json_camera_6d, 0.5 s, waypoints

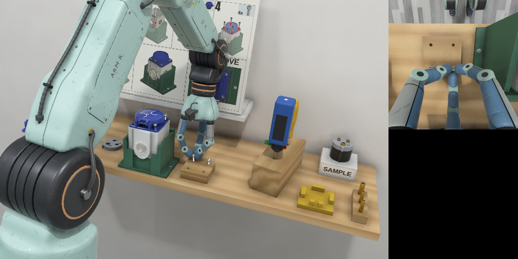R 2 58 1087, -13 96 25, -67 -27 69, 7, tips 0 -12 146, 10 7 147, -8 5 145. Base. Camera 591, 6 -89 -46
{"arm": {"position": [0.002, 0.058, 1.087], "rotation": [-0.729, 0.081, -0.679, -0.672, -0.271, 0.689], "gripper": 0.007, "thumb": [0.000, -0.012, 0.146], "index": [0.010, 0.007, 0.147], "middle": [-0.008, 0.005, 0.145]}, "base": [0.000, 0.000, 0.000]}

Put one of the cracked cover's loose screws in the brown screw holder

{"arm": {"position": [0.002, 0.058, 1.087], "rotation": [-0.729, 0.082, -0.679, -0.672, -0.271, 0.689], "gripper": 0.008, "thumb": [0.000, -0.014, 0.146], "index": [0.012, 0.008, 0.147], "middle": [-0.010, 0.006, 0.145]}, "base": [0.000, 0.000, 0.000]}
